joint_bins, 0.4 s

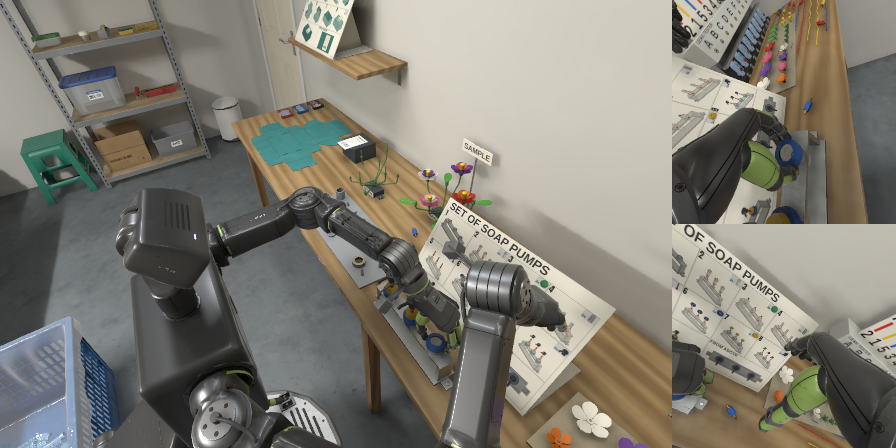R joints 100 54 -63 92 -105 96 -147, 530 -311 269, 0 0 -100, 100 0 0, 96, tips 15 -12 123, 21 106 124, 4 106 125, -13 107 122, -28 104 102. L joints 96 0 -89 77 84 -57 20, 478 -186 102, -1 -1 -100, -49 87 0, 34, tips 16 -23 124, 24 -73 125, 6 -72 125, -10 -42 56, -22 -42 51. Torso joints 271. Base. Camera 134 -522 849, 29 71 -65, 89 -45 -9

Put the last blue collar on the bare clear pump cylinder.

128 128 128 128 128 128 128 255 128 128 128 128 128 128 128 128 128 128 128 128 128 128 128 126 128 127 128 127 129 128 51 128 128 128 128 128 128 128 128 128 128 128 128 128 128 128 128 128 128 128
